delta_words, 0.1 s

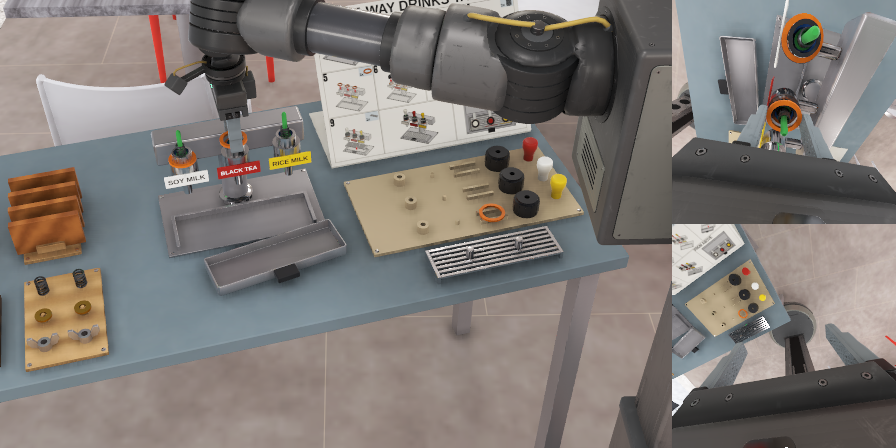R 475 684 1296, 0 100 0, 100 0 0, 110. L -200 934 1261, 0 100 0, -25 0 97, 46. Base. Camera 1131, -2 67 74, 100 3 0

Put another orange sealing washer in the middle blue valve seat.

R right 0 L down 7 close 6 B500500500
